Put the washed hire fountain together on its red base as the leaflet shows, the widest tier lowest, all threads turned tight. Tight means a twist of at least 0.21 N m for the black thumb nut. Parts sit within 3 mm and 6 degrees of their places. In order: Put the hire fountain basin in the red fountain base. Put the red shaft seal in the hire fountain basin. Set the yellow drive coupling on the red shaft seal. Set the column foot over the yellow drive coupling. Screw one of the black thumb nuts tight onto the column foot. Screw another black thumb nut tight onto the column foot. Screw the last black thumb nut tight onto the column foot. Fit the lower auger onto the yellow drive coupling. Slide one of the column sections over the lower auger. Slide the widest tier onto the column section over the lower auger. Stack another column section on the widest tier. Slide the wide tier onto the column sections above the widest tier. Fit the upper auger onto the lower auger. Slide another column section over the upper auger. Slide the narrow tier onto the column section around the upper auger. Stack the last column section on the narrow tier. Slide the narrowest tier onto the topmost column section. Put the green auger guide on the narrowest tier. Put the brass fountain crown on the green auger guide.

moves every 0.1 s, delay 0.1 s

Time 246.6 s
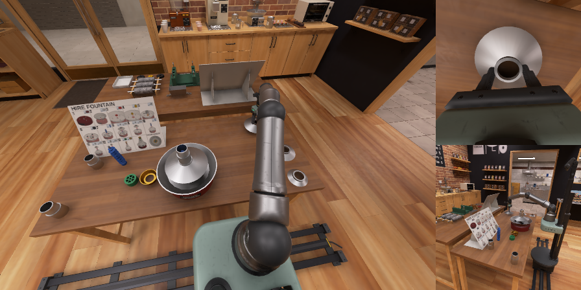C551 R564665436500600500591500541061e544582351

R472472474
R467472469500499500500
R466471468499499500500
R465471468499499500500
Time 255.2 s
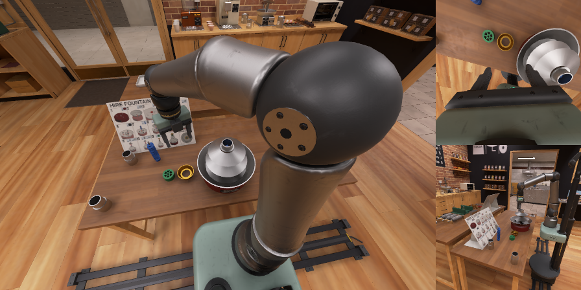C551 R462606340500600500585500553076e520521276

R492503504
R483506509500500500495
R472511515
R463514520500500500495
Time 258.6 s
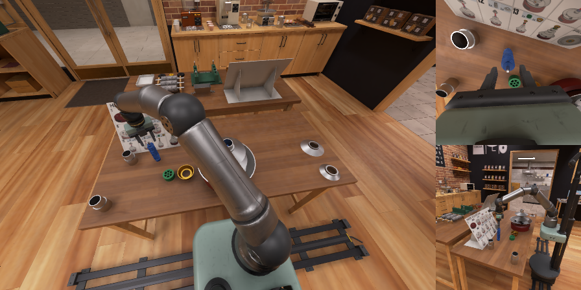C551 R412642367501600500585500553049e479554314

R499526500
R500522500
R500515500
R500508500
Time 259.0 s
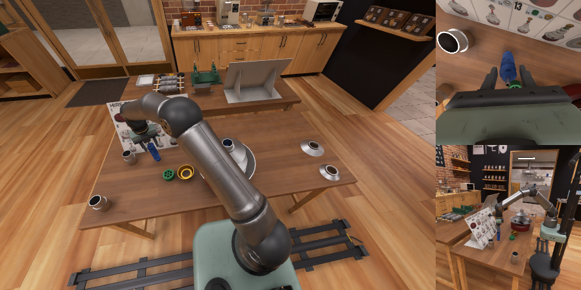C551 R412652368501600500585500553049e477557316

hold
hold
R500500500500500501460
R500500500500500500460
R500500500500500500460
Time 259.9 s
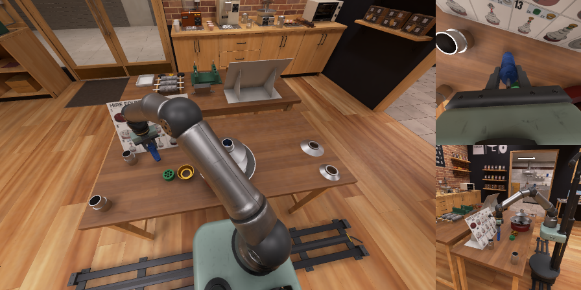C551 R411653367500600500585500553034e477558317

R501481500
R506473499
R512470498500499500500
R524467495500498500500
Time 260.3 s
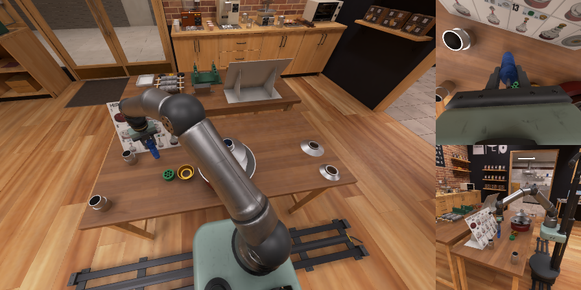C551 R413645367500600500585500553034e479555315

R534466493500498500500
R539465492500498500500
R540465491500498499500
R541465491500498499500
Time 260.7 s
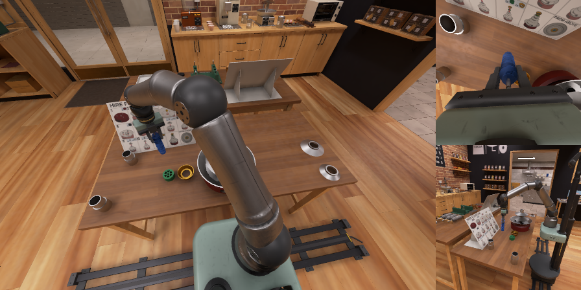C551 R428630364500600500583500556034e490542309

R540465492499498500500
R540465492499498500500
R540465492500498499500
R540465491500498499500
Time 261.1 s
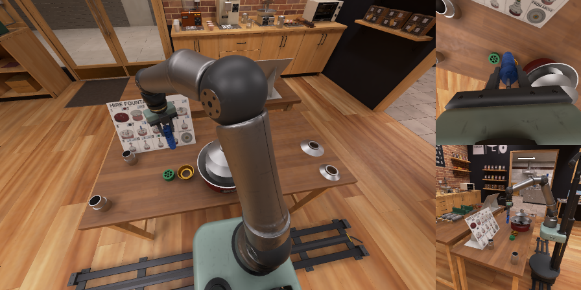C551 R446614360500600500581500559034e504531299

R540465492500498500500
R541465492500498500500
R541465492499498499500
R541467492499498499500
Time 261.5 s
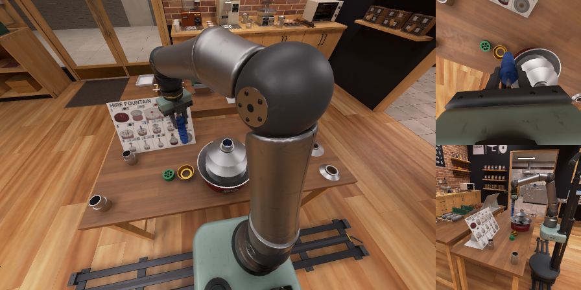C551 R464599357500600500579500561034e516524287

R543469491500498500500
R546474490500497500500
R548480490
R549486491500498499500
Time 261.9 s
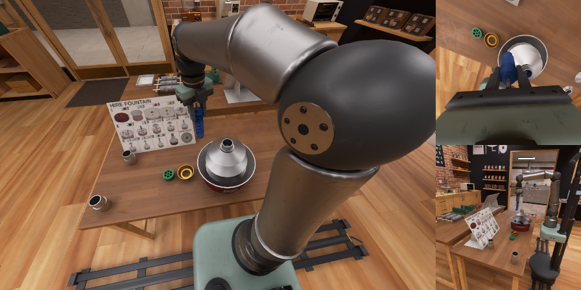C551 R483587353500600500577500564034e525520275

R549491490500498499500
R543494491500498500500
R536497493
R525504495499499499500
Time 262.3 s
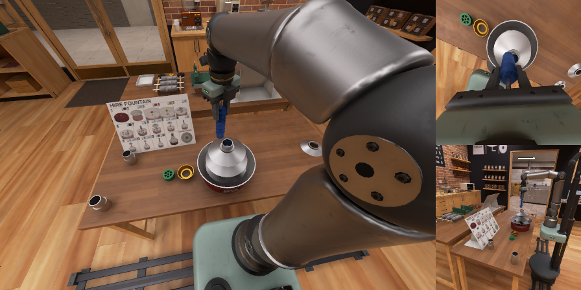C551 R503583349499600500575500566034e531519263

R514511497
R505514499500499500500
R501513500
R500508500
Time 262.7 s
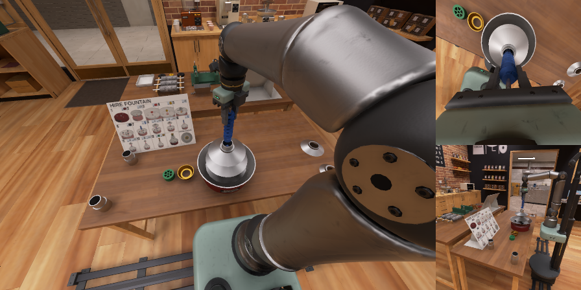C551 R509587347500600500574500567034e532519261

hold
hold
hold
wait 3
R500504499500500499500
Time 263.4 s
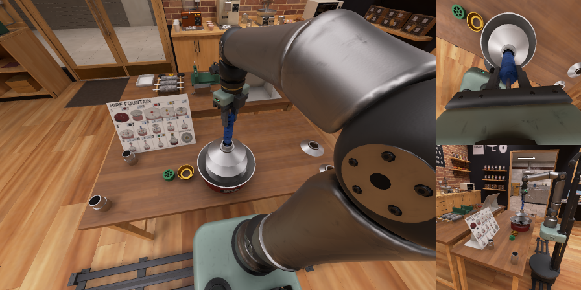C551 R509589348500600500574500567034e532519261

R500510499500499499500
R500514500
R500515500
R500514500
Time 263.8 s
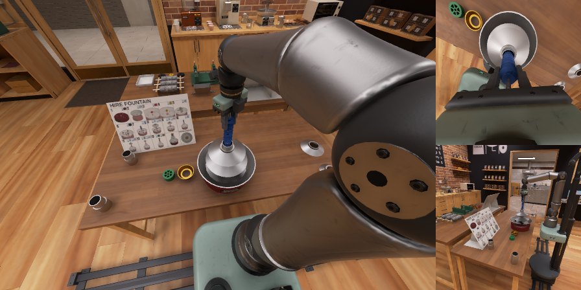C551 R509593347501600500573500568034e532519261

R500512500
R500510500
R500508500
R500504500
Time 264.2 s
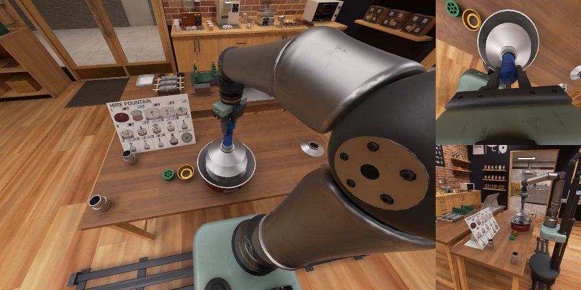C551 R509599347501600500573500568034e532519262

hold
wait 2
R500501500500500500516
hold
hold
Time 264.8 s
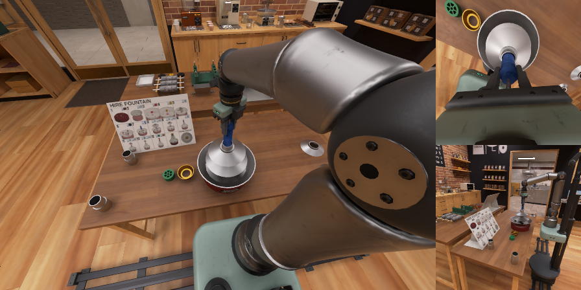C551 R509599347501600500573499568036e532519262

hold
hold
hold
R500491500
R500480500
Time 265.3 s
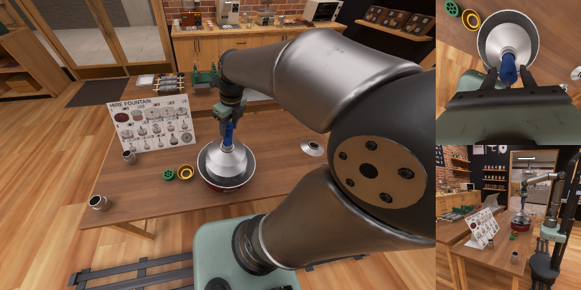C551 R509599347501600500573500568050e531519263

R500471500500499500500
R500466500500497500500
R498468501502492500500
R495475501503488500500
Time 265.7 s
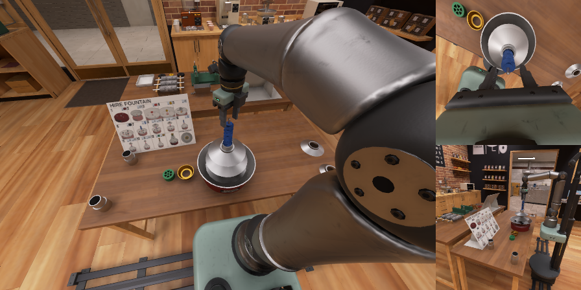C551 R508586347501600501571499571050e532519260

R487489502503486500500
R477502504503484500503
R465514505504481500500
R457521506505478499500
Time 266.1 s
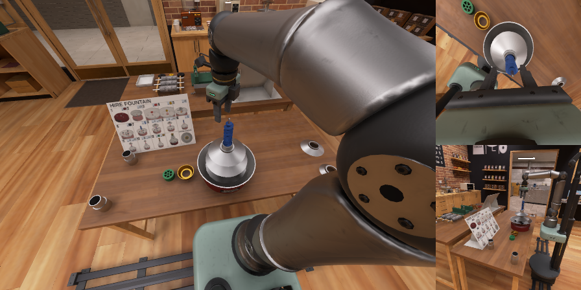C551 R501583349500600506553495585053e532519260

R452524506505476499500
R451524507506475499500
R451524507506475498500
R450524507506475497500
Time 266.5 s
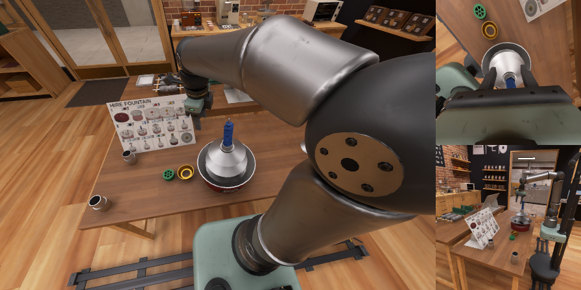C551 R480593351499599514519487597053e528519267

R450524507506476497503
R451523506506476497500
R451523507506476496500
R451524507507476496504
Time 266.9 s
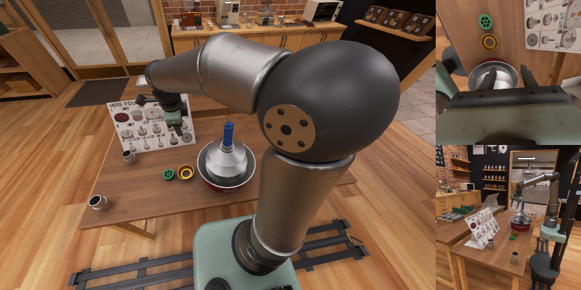C551 R458604354498598521481479596053e521521277

R451524507507476496500
R451523506507476495506
R451524507507476494500
R451524507507476494500
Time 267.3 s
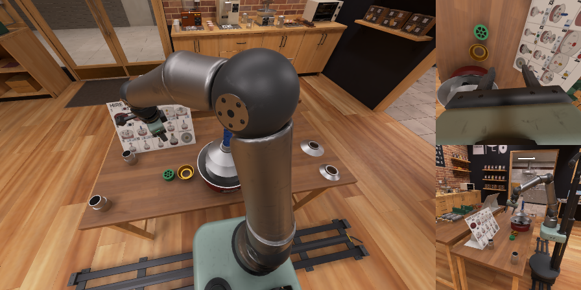C551 R437614357496595530446473580059e509525288

R451523507506476493500
R451523507507477492500
R451524507507477492500
R451524507507477492503
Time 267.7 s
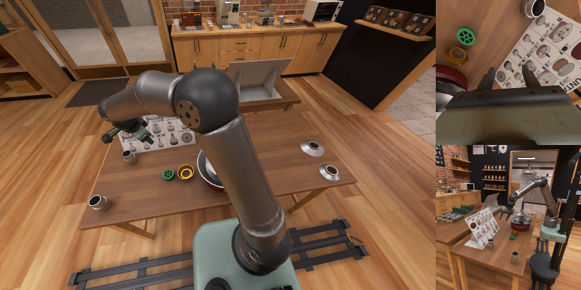C551 R415625360495593537419474552059e494534299

R451523507508477492500
R451523507508478491500
R452523507507478490500
R454523507507479490500
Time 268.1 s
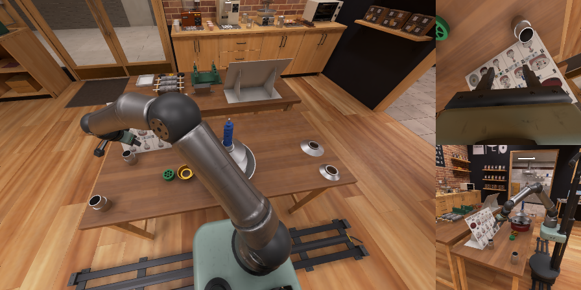C551 R393635363493589545403483519062e478548305

R460520506507482492500
R467518505506484493503
R481521504505487493500
R492525502504489494500
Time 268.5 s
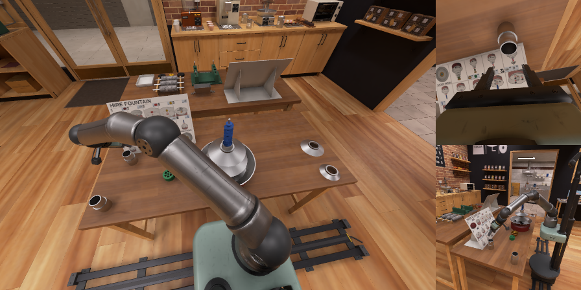C551 R377644365492586550400496491065e464564307

R498521501
R500515501501498500500
R500508501
hold
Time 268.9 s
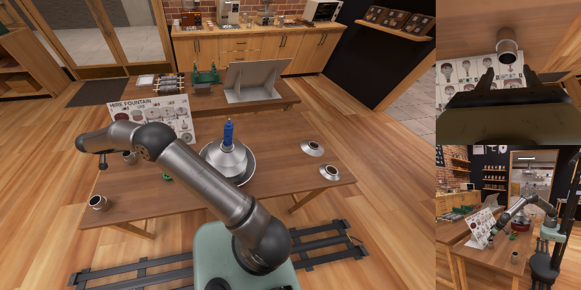C551 R376653365491585552401500483065e461569308

R500500500
hold
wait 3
R500506500500500500496
R500512500
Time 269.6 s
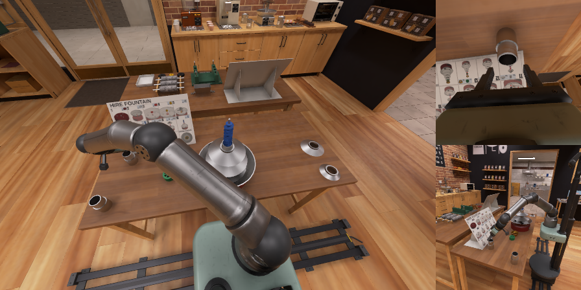C551 R376653365491585552401500483065e460569308

R500518500
R500519500
R500516500
R500511500
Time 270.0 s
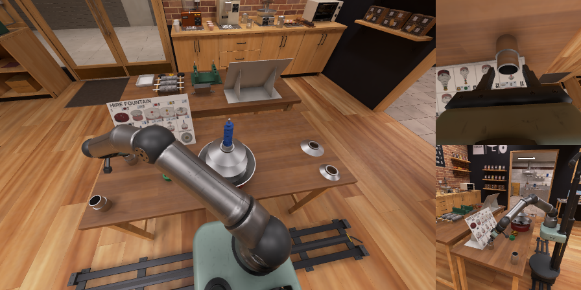C551 R376660365491585552401500483061e459572308

R500506500
R500502500
hold
R500500500500500500460
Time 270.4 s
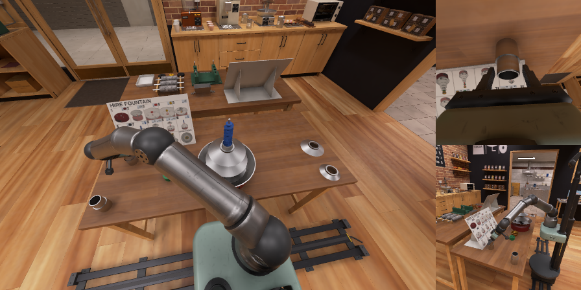C551 R376663365491585552401500483061e458574308

R500500500500500500460
R500500500500500500460
R500500500500500500490
R500500500500500500490
R500500500500500500490
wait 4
R500491500
R500480500500501500500
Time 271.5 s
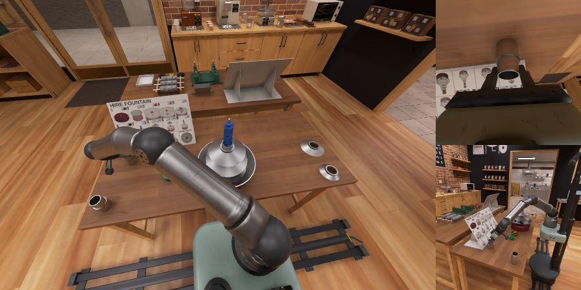C551 R376663365491585552401500483046e458574308

R501466500500505500500
R502456500500509500500
R505449499500511500500
R512449498500512500500
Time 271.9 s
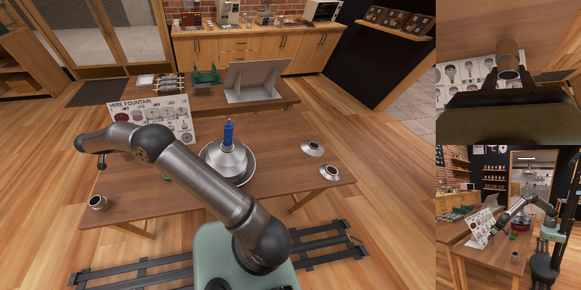C551 R376649366495585553400500490046e460569307

R524453498500512500500
R535459497500512500500
R543466496500512499500
R547471494500512499500
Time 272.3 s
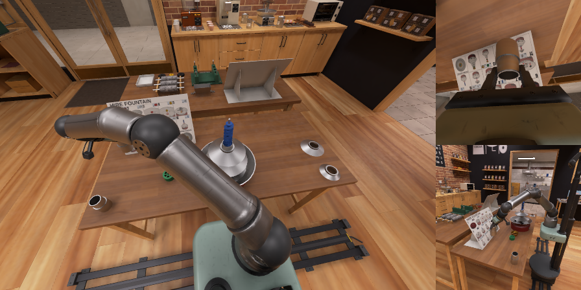C551 R386629364504585553400499508046e466558303

R549473494500512500500
R549473495500512500500
R549474494500512499500
R549474494500512499500
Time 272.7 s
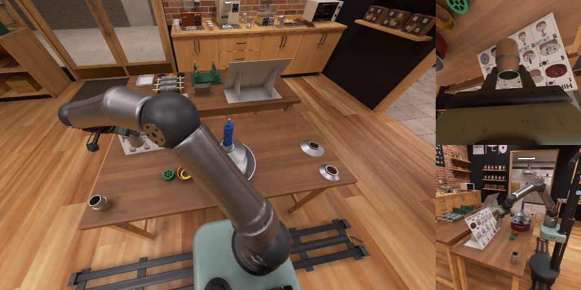C551 R407617362513585551403499526046e480543298

R549473494500511500500
R549473494500511500500
R549473494500512499500
R549473494499512499500
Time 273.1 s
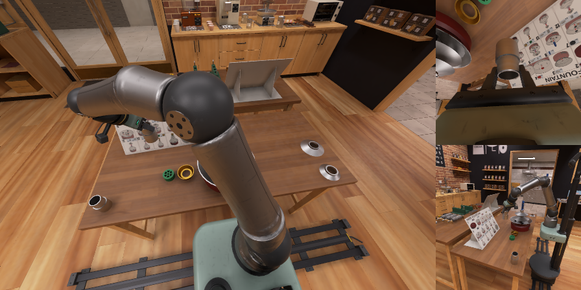C551 R428605359522585549409499542046e493532292

R549473494499512500500
R549473494500512500500
R548473494500511499500
R548473494500511499500
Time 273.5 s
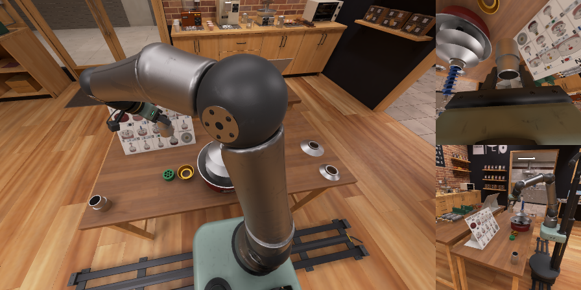C551 R449593356530585543418500557046e507525284

R548473494500512500500
R548473494500512500500
R548473494500511500500
R548473493500511499500
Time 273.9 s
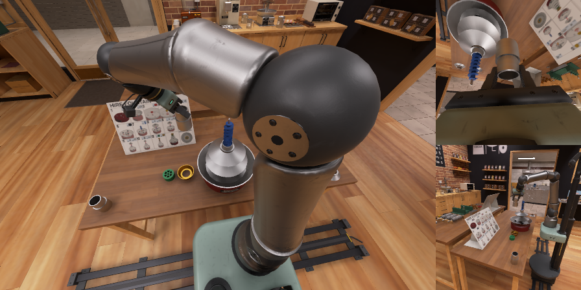C551 R470581354537585538429500571046e518521275

R548473493500512499500
R547473494500512500500
R546473494500511500500
R543475494500510499500
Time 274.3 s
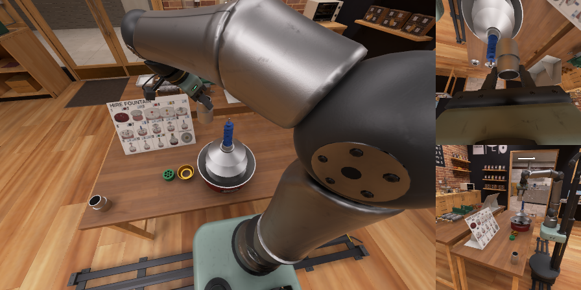C551 R492570351543585530443500582046e527519266

R535479495500509499500
R527485497500507500500
R518496497500505500500
R511506498500505499500
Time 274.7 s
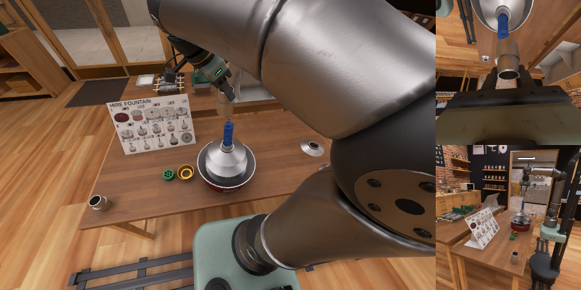C551 R507561349547585524454500589046e532519261

R505512499
R501513500500502500500
hold
R499502500
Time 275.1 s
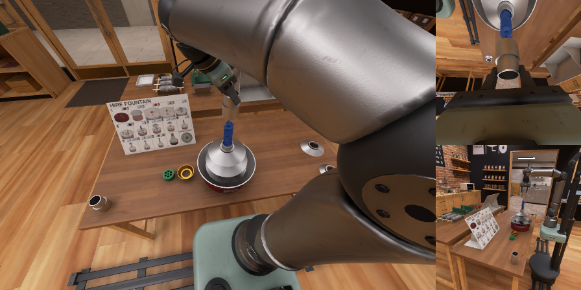C551 R510565348549585522459500591046e532519260

hold
hold
hold
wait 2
R500505501501500500500
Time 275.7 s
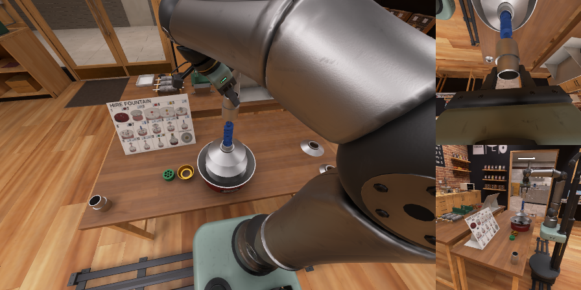C551 R510565348549585522459500591046e532519260

R499512501
R499521500
R499528500
R500531500
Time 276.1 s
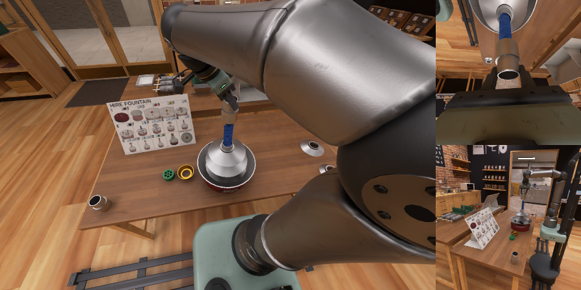C551 R510571348549584522459499591046e532519260

R500531500
R500532499
R500532499
R500532500
